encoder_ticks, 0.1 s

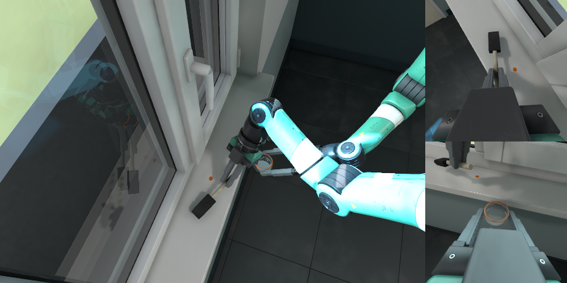R joints -62 -13 87 -63 -49 85, 291 -5 989, 85 15 -51, 17 -99 0, 57. L joints -33 22 79 147 102 -90, 377 109 1046, 24 48 -85, 90 -44 0, 10. Torso joints 597. Base. Camera 274 409 1866, 20 -43 -88, -94 -34 -4
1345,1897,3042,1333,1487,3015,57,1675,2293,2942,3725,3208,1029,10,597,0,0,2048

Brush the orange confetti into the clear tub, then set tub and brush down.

1301,2030,2771,1228,1503,3202,52,1662,2328,2915,3754,3223,1041,0,597,0,0,2048
